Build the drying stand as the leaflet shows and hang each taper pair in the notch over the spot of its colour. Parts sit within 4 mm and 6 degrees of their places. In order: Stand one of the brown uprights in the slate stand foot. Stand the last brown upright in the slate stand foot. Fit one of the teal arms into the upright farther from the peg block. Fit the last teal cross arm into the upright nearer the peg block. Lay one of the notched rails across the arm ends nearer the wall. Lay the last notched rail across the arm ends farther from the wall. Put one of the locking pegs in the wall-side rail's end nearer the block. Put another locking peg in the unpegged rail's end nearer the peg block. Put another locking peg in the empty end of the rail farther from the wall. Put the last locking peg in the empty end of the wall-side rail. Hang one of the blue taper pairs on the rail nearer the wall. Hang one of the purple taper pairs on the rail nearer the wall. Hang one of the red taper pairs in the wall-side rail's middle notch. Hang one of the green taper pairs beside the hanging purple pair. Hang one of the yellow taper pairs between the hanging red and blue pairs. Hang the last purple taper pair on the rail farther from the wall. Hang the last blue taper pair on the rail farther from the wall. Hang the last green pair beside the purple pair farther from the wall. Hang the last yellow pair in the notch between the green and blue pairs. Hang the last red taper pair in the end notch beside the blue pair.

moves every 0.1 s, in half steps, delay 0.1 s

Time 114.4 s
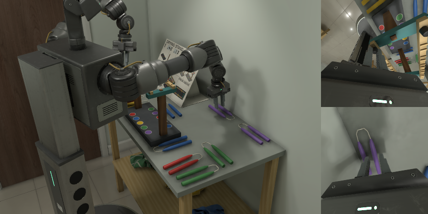C528 R564707630511599505411512456028e537613573 L443650640491596472595500468013e396570693

hold
hold
hold
hold
L500492500
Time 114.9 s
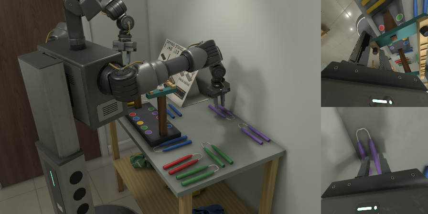C528 R564707630511599505411512456028e537613573 L443650640491596472595500468029e396570693

L501486504
L502476508
L503466511
L504456522498492501500e474476491
